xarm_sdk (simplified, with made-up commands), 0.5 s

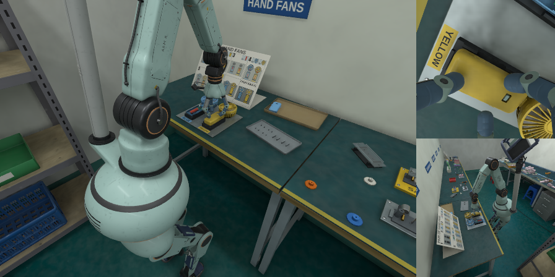R 339 62 70, -1 0 -100, 100 1 -1, 45, tips 0 -33 146, 26 15 146, -26 15 146. Base. Camera -263 -483 572, 56 54 -63, 70 -72 0
arm.set_servo_cartesian([339.5, 62.4, 69.5, -179.7, 0.1, 90.5])
arm.set_gripper_position(270)
arm.move_thumb(0.0, -32.7, 146.1)
arm.move_index(25.5, 14.8, 146.0)
arm.move_middle(-25.6, 14.7, 146.0)
base.move(0.0, 0.0, 0.0)

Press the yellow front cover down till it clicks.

arm.set_servo_cartesian([328.7, 62.4, 74.4, -164.0, 0.2, 90.5])
arm.set_gripper_position(349)
arm.move_thumb(0.0, -36.4, 146.3)
arm.move_index(32.0, 18.9, 147.0)
arm.move_middle(-32.1, 18.7, 147.0)
base.move(-0.2, 0.0, 0.0)
